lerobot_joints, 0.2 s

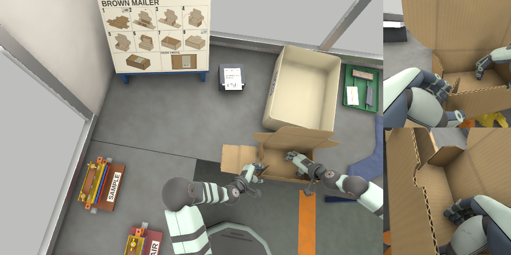R joints 94 36 66 96 33 11 -74, 546 -92 834, 1 0 -100, 76 65 1, 58, tips 12 4 104, 17 73 105, 3 75 105, -10 76 102. L joints 108 29 22 119 -30 34 -12, 482 42 867, 9 -80 -59, -99 -14 5, 29, tips 13 -19 104, 18 -61 106, 3 -59 105, -10 -60 102. Torso joints 709. Base. Camera 304 302 1827, 32 6 -94, 17 -98 0
{"right_j1.pos": 94.4, "right_j2.pos": 35.8, "right_j3.pos": 66.4, "right_j4.pos": 96.2, "right_j5.pos": 33.1, "right_j6.pos": 10.9, "right_j7.pos": -73.7, "right_grip.pos": 72, "right_thumb_x.pos": 12.2, "right_thumb_y.pos": 3.5, "right_thumb_z.pos": 104.3, "right_index_x.pos": 17.0, "right_index_y.pos": 73.5, "right_index_z.pos": 105.3, "right_middle_x.pos": 2.8, "right_middle_y.pos": 75.2, "right_middle_z.pos": 104.7, "right_ring_x.pos": -10.3, "right_ring_y.pos": 76.0, "right_ring_z.pos": 102.4, "left_j1.pos": 108.0, "left_j2.pos": 28.5, "left_j3.pos": 21.7, "left_j4.pos": 118.6, "left_j5.pos": -29.9, "left_j6.pos": 34.4, "left_j7.pos": -11.7, "left_grip.pos": 36, "left_thumb_x.pos": 12.7, "left_thumb_y.pos": -18.6, "left_thumb_z.pos": 104.4, "left_index_x.pos": 17.8, "left_index_y.pos": -61.5, "left_index_z.pos": 105.6, "left_middle_x.pos": 3.4, "left_middle_y.pos": -59.2, "left_middle_z.pos": 104.8, "left_ring_x.pos": -10.3, "left_ring_y.pos": -60.1, "left_ring_z.pos": 102.1, "t1.pos": 709.0, "forward.pos": 0.0, "left.pos": 0.0, "turn_left.pos": 0.0}

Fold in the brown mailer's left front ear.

{"right_j1.pos": 93.7, "right_j2.pos": 35.6, "right_j3.pos": 66.0, "right_j4.pos": 95.7, "right_j5.pos": 32.9, "right_j6.pos": 10.7, "right_j7.pos": -74.1, "right_grip.pos": 72, "right_thumb_x.pos": 12.3, "right_thumb_y.pos": 4.7, "right_thumb_z.pos": 104.6, "right_index_x.pos": 17.4, "right_index_y.pos": 74.3, "right_index_z.pos": 105.3, "right_middle_x.pos": 3.2, "right_middle_y.pos": 75.2, "right_middle_z.pos": 105.3, "right_ring_x.pos": -10.3, "right_ring_y.pos": 76.1, "right_ring_z.pos": 102.4, "left_j1.pos": 102.9, "left_j2.pos": 27.0, "left_j3.pos": 24.3, "left_j4.pos": 116.2, "left_j5.pos": -35.1, "left_j6.pos": 34.4, "left_j7.pos": -13.2, "left_grip.pos": 28, "left_thumb_x.pos": 12.7, "left_thumb_y.pos": -23.6, "left_thumb_z.pos": 104.4, "left_index_x.pos": 17.9, "left_index_y.pos": -62.4, "left_index_z.pos": 105.3, "left_middle_x.pos": 3.4, "left_middle_y.pos": -55.2, "left_middle_z.pos": 104.8, "left_ring_x.pos": -10.3, "left_ring_y.pos": -55.2, "left_ring_z.pos": 102.1, "t1.pos": 708.5, "forward.pos": 0.0, "left.pos": 0.0, "turn_left.pos": 0.0}
